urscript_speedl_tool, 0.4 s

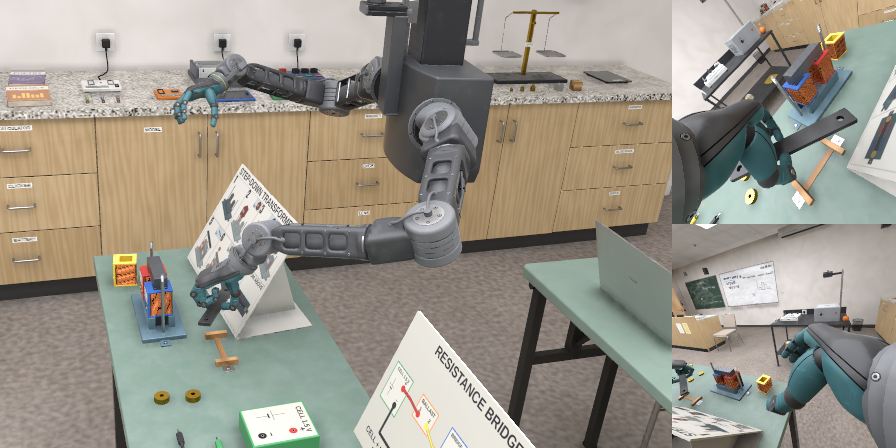R -324 677 2092, 11 69 -71, -89 -25 -38, 69, tips 15 5 124, 21 88 126, 4 89 125, -12 89 122. L -193 913 1492, 1 100 0, 100 -1 -9, 12, tips 17 -28 106, 17 -65 108, 6 -45 63, -10 -43 56. Base. Camera 1024, 3 42 91, 100 -8 0

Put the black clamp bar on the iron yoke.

speedl(in_tool([0.000, 0.000, 0.000, 0.00, 0.00, 0.00]), a=5) # right
rq_move(73) # right
set_thumb([0.000, 0.000, 0.000]) # right
set_index([0.000, 0.000, 0.000]) # right
set_middle([0.000, 0.000, 0.000]) # right
set_ring([0.000, 0.000, 0.000]) # right
speedl(in_tool([0.121, -0.171, -0.114, 0.00, 0.01, -0.47]), a=5) # left
rq_move(255) # left
set_thumb([0.000, 0.000, 0.000]) # left
set_index([0.000, 0.000, 0.000]) # left
set_middle([0.000, 0.000, 0.000]) # left
set_ring([0.000, 0.000, 0.000]) # left
set_base([0.000, 0.000, 0.000])
